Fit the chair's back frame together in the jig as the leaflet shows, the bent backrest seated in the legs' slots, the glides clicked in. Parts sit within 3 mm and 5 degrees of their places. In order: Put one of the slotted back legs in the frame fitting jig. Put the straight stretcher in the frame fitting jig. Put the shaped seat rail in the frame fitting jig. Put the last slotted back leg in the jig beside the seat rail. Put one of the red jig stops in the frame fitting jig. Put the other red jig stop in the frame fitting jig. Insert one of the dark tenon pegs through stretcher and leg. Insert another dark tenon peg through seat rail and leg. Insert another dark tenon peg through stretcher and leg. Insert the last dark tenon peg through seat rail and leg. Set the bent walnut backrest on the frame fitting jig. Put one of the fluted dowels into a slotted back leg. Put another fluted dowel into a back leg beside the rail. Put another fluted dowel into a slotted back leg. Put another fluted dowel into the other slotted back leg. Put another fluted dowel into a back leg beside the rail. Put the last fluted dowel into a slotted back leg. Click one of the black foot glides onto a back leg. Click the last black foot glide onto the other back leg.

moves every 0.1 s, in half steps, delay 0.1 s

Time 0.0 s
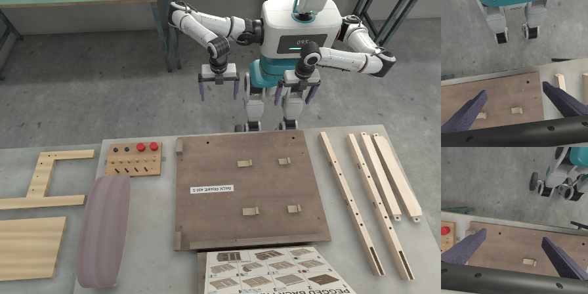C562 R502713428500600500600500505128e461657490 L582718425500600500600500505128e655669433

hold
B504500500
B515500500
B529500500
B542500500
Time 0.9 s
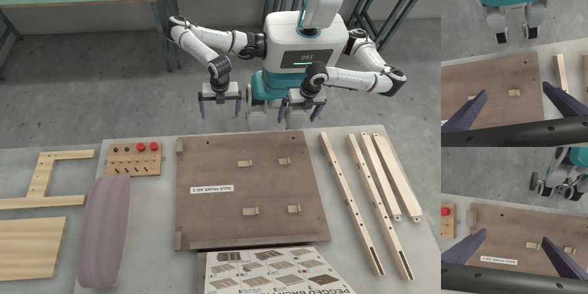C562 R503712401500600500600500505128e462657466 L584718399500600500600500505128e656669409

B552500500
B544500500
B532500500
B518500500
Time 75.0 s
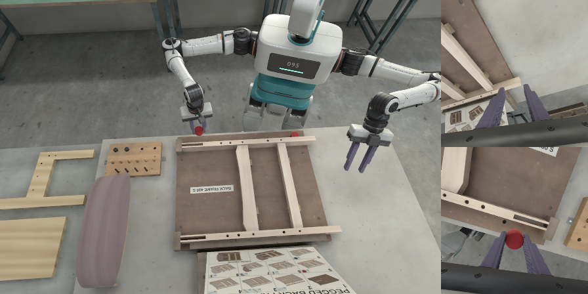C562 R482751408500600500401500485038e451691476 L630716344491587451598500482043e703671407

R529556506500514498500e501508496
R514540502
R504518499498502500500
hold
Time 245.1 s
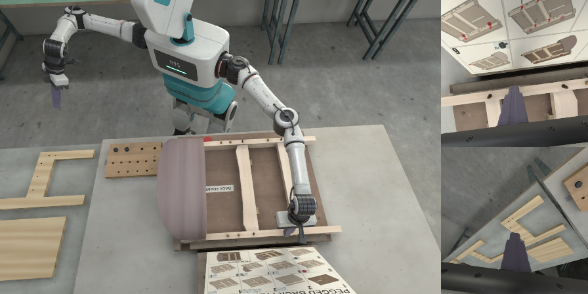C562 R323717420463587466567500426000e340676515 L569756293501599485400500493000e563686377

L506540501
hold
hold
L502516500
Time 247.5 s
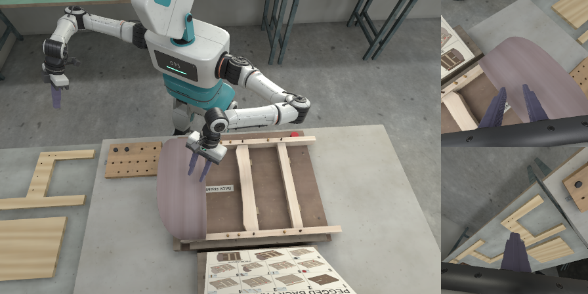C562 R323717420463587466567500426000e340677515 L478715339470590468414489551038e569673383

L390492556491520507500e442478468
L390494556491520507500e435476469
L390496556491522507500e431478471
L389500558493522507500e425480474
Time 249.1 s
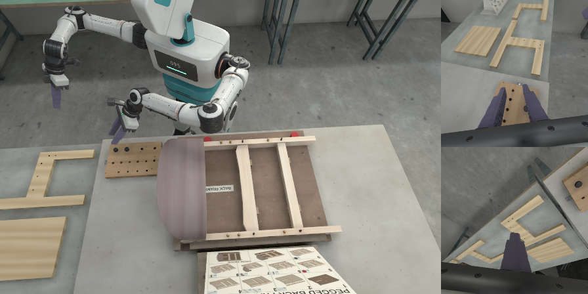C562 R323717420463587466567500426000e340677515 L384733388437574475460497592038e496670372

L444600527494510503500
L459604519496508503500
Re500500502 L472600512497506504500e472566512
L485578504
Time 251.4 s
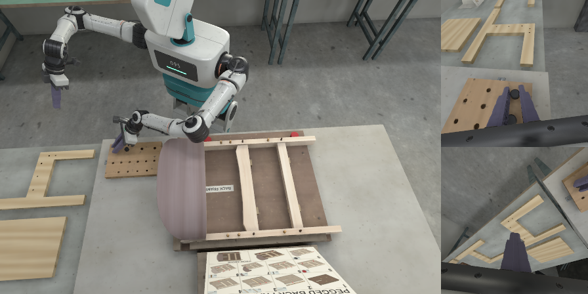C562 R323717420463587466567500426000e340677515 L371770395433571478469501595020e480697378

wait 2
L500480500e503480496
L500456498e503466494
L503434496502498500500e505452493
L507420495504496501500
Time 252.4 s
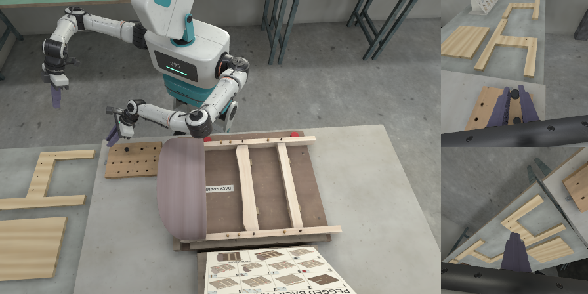C562 R323717420463587466567500426000e340677515 L375746391433571478463494593020e486683374

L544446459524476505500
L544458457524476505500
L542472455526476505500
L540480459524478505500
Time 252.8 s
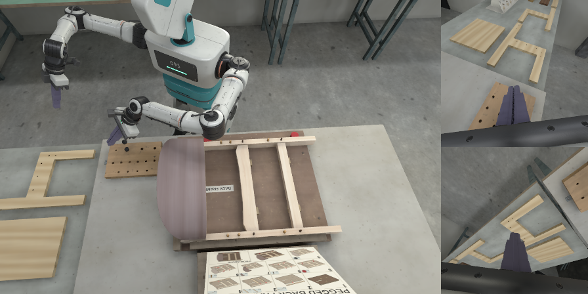C562 R323717420463587466567500426000e340677515 L384734382434572479448476582000e498678370

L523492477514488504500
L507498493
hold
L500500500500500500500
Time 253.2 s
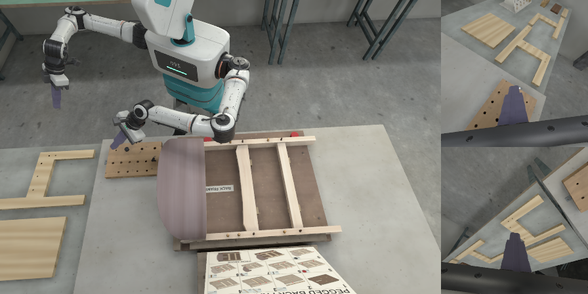C562 R323717420463587466567500426000e340677515 L389731377434573481441466574000e506679368

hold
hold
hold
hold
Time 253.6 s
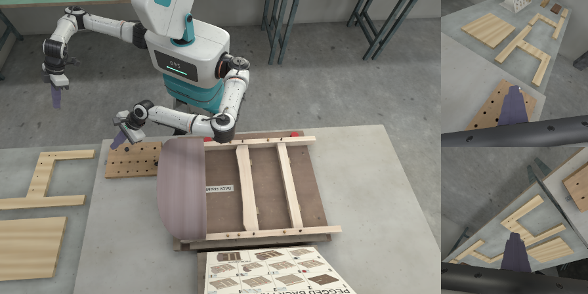C562 R323717420463587466567500426000e340677515 L389731377434572481441466573000e506679368

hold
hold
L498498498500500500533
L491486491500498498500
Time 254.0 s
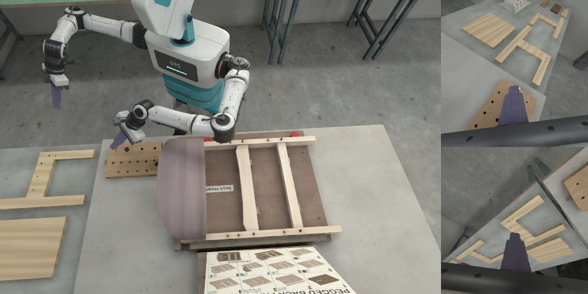C562 R323717420463587466567500426000e340677515 L389731377434572481441466573000e506679368

L484476482503496494500
L492490473506490485500
L508510469509484477500
L522524473509482475500
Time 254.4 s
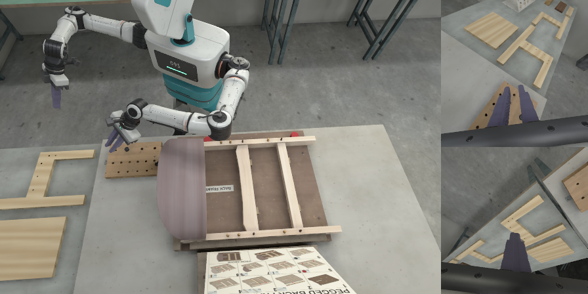C562 R323717420463587466567500426000e340677515 L387728373439577480437468570030e502676369

L531532478510482473500
L538534485510482473500
L544532490510482473500
L547532492510480473500
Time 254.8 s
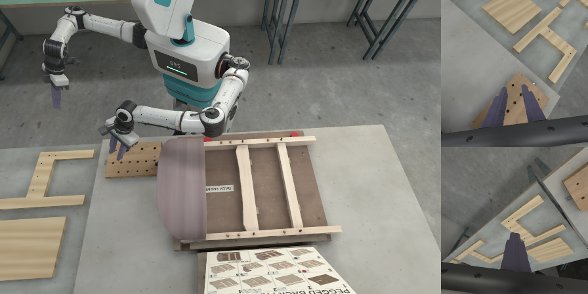C562 R323717420463587466567500426000e340677515 L394735368458589479422477559033e496675371

L549534496510480473500
L550532501510482473500
L552532505510482471500
L553530509510482471500
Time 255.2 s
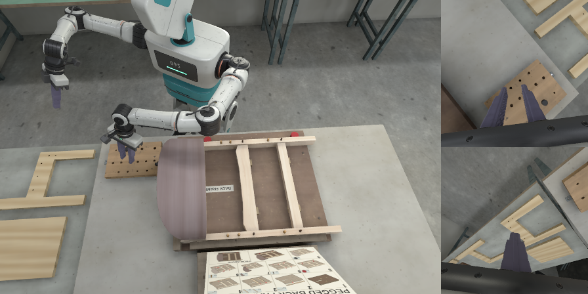C562 R323717420463587466567500426000e340677515 L404742367480596482411490545033e493675372

L553532511510482473500
L553536513510482473500
L552540515510482473500
L548550516509482475500
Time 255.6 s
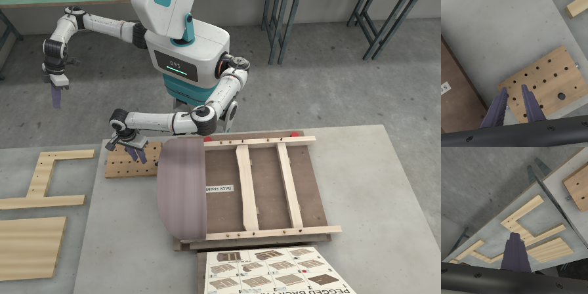C562 R323717420463587466567500426000e340677515 L416749370503599488406507532033e489677374

L540558515509486479500
L527552512506492487500
L513538506501496494500
L504520503500498498500
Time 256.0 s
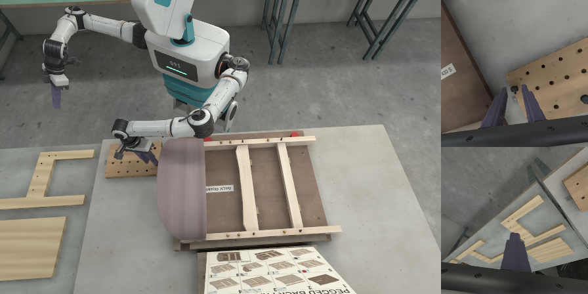C562 R323717420463587466567500426000e340677515 L425760373519598495405520523033e486682374

hold
hold
hold
L502504498500496500500
L504510497500492500500
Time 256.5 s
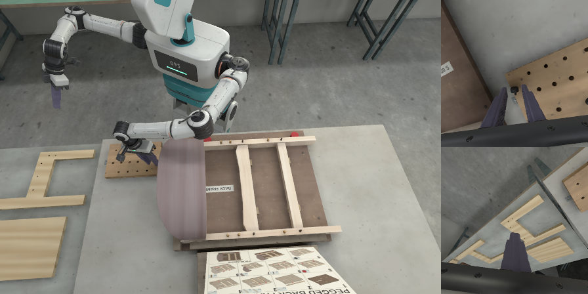C562 R323717420463587466567500426000e340677515 L425763373520598496405521522033e486684374

L506522497500492500500
L506532497
L506532499498498500500
L506526499
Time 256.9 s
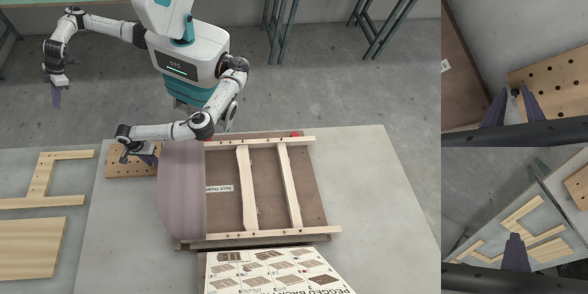C562 R323717420463587466567500426000e340677515 L427767373520598497404521518033e487686374

L502516500
L500506500
hold
L500500500500500500467
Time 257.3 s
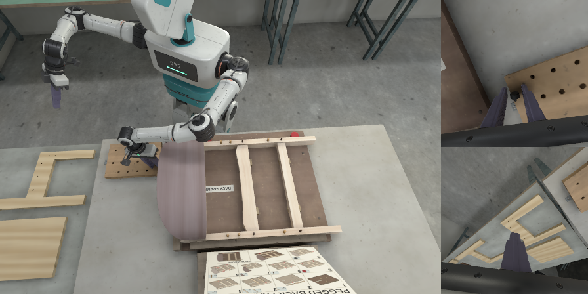C562 R323717420463587466567500426000e340677515 L427771372521598496404521517033e487688374

hold
hold
hold
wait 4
L496480499
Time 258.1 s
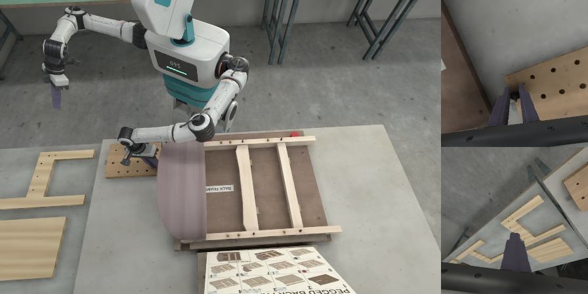C562 R323717420463587466567500426000e340677515 L427771372521598496404521517020e487688374

L494460501
L494438503
L496424503
L499412508499500504500
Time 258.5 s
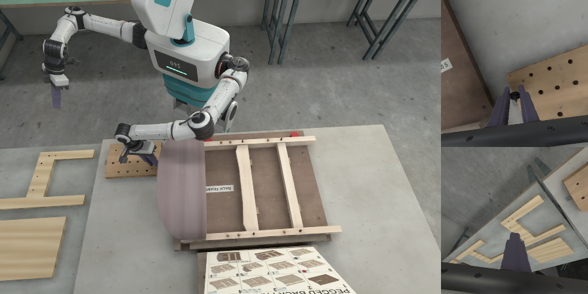C562 R323717420463587466567500426000e340677515 L426763373520598496404521517020e487684374

L502406512497500508500
L507404521492500513500
L510410530490500517500e543438496
L513424538487500522500
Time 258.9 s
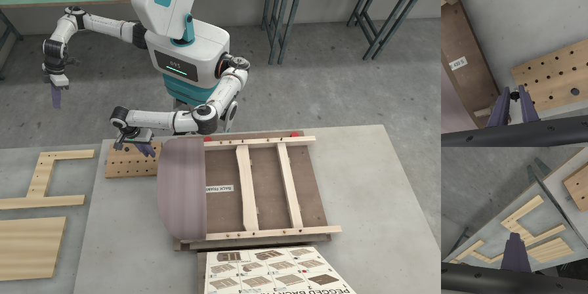C562 R323717420463587466567500426000e340677515 L427743375514599492403515517020e492673373

L514442544484500526500
L514466544484500526500
L513486540487500524500
L510502530491500519500
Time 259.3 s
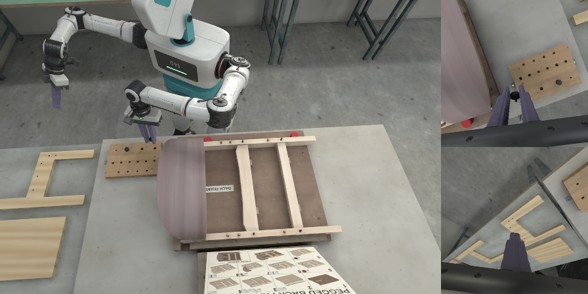C562 R323717420463587466567500426000e340677515 L430729386492598479401496516020e506662372

L506512519494500511500
L503512510
hold
hold
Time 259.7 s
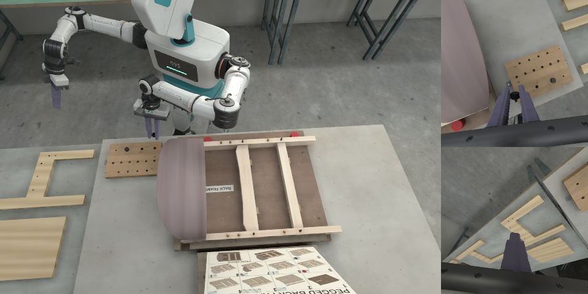C562 R323717420463587466567500426000e340677515 L431731389485596475402489516020e508662371

hold
B500500497
B500500487
B500500472
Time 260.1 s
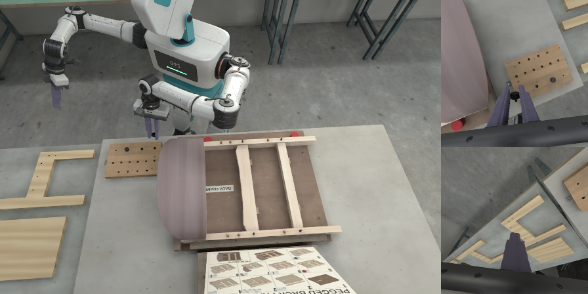C562 R323717421463587467567500426000e340677516 L430731389485596476402489517020e507662371

R497500504 B500500458
L498500502 B500500446
R500500502 B500500437
B500500431
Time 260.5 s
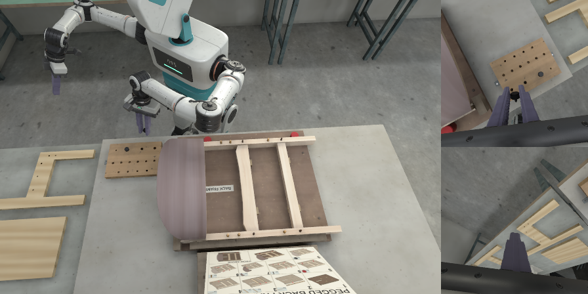C562 R316717443459587472556500417000e345677531 L418731396482596478405489531020e494662368

R500500502 B500500429
B500500429
B500500432
B500500438
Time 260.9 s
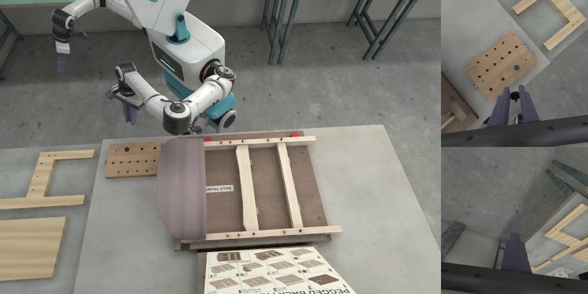C562 R311717483453587483534500406000e363677564 L399731413477596483416489552020e463662367

B500500447
R500500498 B500500459
B500500472
R501500496 B500500487
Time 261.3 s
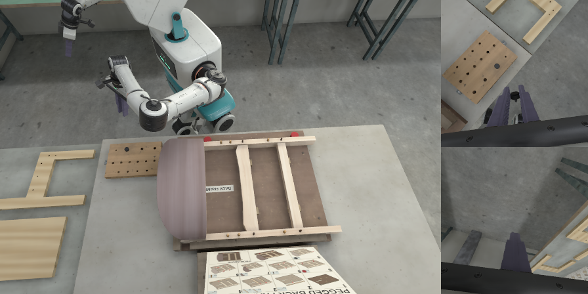C562 R312717503451587488523500403000e373677576 L391731422475596486423489562020e450662369

R501500496 L500500498 B495500497
B483500501
B468500500
L506496503500500502500 B455500500
